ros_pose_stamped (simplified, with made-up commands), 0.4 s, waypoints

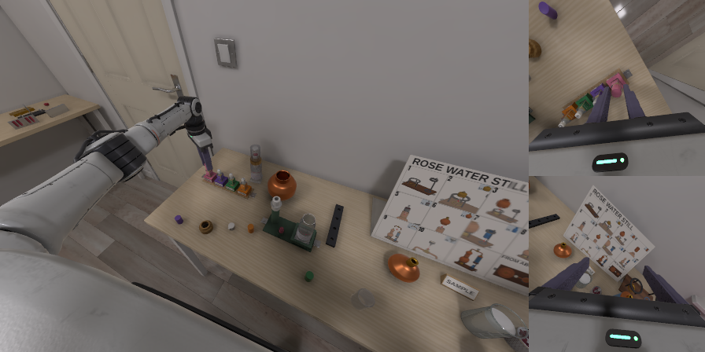R 336 -514 1057, 83 1 -55, 28 -87 41, 128. L 599 450 829, 0 0 -100, 54 84 0, 31. Base. Head 20 46. Camera 146 27 1341, 66 23 -72, 33 -94 0
right_pose: {position: {x: 0.3356, y: -0.5136, z: 1.0566}, orientation: {x: 0.850, y: 0.230, z: 0.459, w: 0.116}}
right_gripper: {position: 0.1280}
left_pose: {position: {x: 0.5993, y: 0.4498, z: 0.8287}, orientation: {x: -0.279, y: -0.960, z: -0.002, w: 0.000}}
left_gripper: {position: 0.0314}
base: {forward: 0.0000, left: 0.0000, turn_left: 0.000}
head: {pan: 0.341, tilt: 0.797}

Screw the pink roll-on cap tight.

right_pose: {position: {x: 0.3357, y: -0.5137, z: 1.0564}, orientation: {x: 0.850, y: 0.230, z: 0.459, w: 0.116}}
left_pose: {position: {x: 0.5989, y: 0.4490, z: 0.8289}, orientation: {x: 0.165, y: -0.986, z: -0.002, w: 0.000}}
base: {forward: 0.0001, left: 0.0000, turn_left: 0.000}
